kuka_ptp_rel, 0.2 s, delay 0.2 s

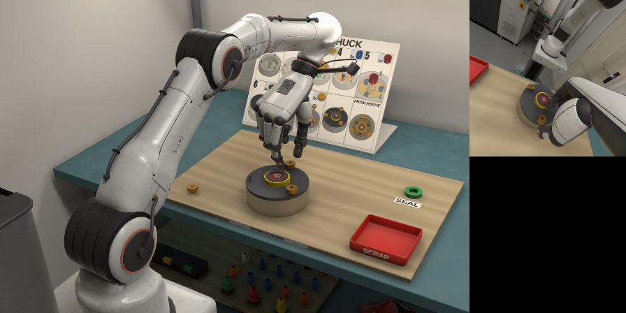R joints 4 47 58 -50 144 136, 617 -32 102, -1 -2 -100, -96 29 0, 21, tips 21 37 177, 21 97 178, 9 62 105, -14 57 94, -30 55 85. Torso joints 481. Base. Camera -450 -595 776, 72 49 -49, 53 -85 -6

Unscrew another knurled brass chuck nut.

PTP_REL {A1 0.99, A2 -0.15, A3 1.59, A4 5.36, A5 -4.40, A6 6.71}
GRIP(7.2)
SET_thumb({thumb_x -0.5, thumb_y 2.2, thumb_z 0.0})
